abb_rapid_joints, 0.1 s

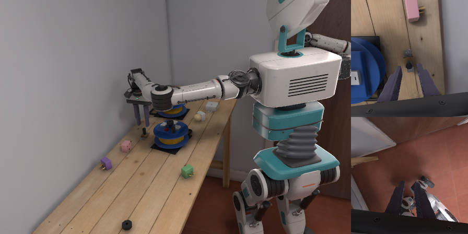R joints 80 64 -61 131 -80 108 127, 329 -259 160, 0 0 -100, -87 -50 0, 25. L joints 117 93 -117 86 88 -90 -44, 348 611 77, 0 0 -100, 59 80 0, 38. Torso joints 318. Base. Camera -960 733 794, 86 -19 -47, -25 -97 -7
T_ROB_R: MoveAbsJ [79.6,64.3,-61.2,130.8,-80.4,107.9,127.1], vmax, fine, tool0;
T_ROB_R: g_MoveTo 24.7;
T_ROB_L: MoveAbsJ [117.2,93.5,-116.6,85.6,88.4,-90.4,-44.0], vmax, fine, tool0;
T_ROB_L: g_MoveTo 37.7;
Set_torso [317.6];
Set_base [0.0,0.0,0.0];

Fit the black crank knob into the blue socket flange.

T_ROB_R: MoveAbsJ [79.6,64.2,-61.2,130.8,-80.4,107.9,127.1], vmax, fine, tool0;
T_ROB_L: MoveAbsJ [116.3,93.5,-117.2,85.5,88.5,-88.8,-44.0], vmax, fine, tool0;
Set_base [0.2,-0.1,0.0];
